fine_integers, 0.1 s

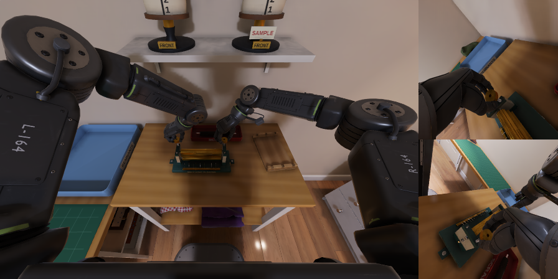R 517 -64 142, 0 0 -100, -34 94 0, 19, tips 13 24 104, 20 55 105, 5 56 105, -9 35 47, -18 35 42. L 518 138 143, 0 0 -100, -13 -99 0, 19, tips 13 -23 104, 19 -55 105, 5 -54 105, -9 -35 47, -18 -35 43. Base. Head 0 49. Camera 133 0 587, 66 0 -75, 0 -100 0
51733,-6429,14183,5459,-30915,30,1892,1298,2400,10422,2014,5457,10504,505,5647,10519,-881,3530,4689,-1836,3540,4243,51816,13829,14317,31325,-2051,-4,1900,1264,-2292,10410,1934,-5533,10510,453,-5371,10527,-853,-3516,4706,-1813,-3464,4272,0,0,0,17,8516

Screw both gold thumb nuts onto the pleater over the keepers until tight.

51769,-6522,13938,5425,-30931,33,442,1483,4107,9873,1887,4615,10286,491,4833,10212,-900,3549,4666,-1782,3464,4304,51852,13829,14090,31329,-1998,-4,406,1451,-3996,9889,1900,-4640,10240,449,-4618,10239,-863,-3535,4681,-1779,-3465,4269,18,-3,0,41,8510
